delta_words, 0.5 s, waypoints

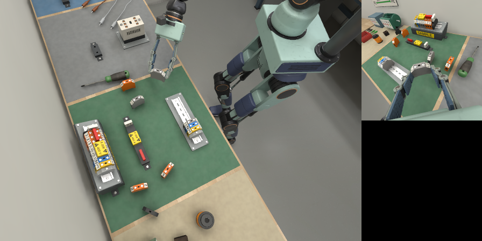R -20 689 497, -23 67 -71, -95 0 31, 54. Base. Camera 803, 8 92 39, 100 -9 0

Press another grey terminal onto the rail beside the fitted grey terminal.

R right 69 down 9 near 118 ccw 33 close 12
